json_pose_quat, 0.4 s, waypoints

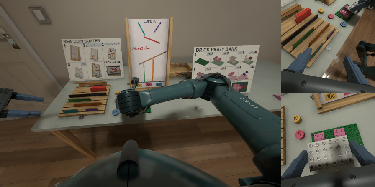R 427 6 79, 64 -2 -77, -4 -100 -1, 95. L 386 380 146, 33 -69 -65, -91 -42 -1, 73. Base. Head -5 43. Camera 112 -7 439, 73 -6 -68, -9 -100 0
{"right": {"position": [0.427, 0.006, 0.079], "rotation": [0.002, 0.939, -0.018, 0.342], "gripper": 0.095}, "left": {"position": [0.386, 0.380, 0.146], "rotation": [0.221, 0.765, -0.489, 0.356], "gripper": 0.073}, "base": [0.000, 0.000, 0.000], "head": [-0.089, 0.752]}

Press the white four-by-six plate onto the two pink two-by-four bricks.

{"right": {"position": [0.427, 0.005, 0.075], "rotation": [0.001, 0.940, -0.017, 0.341], "gripper": 0.085}, "left": {"position": [0.386, 0.380, 0.147]}}
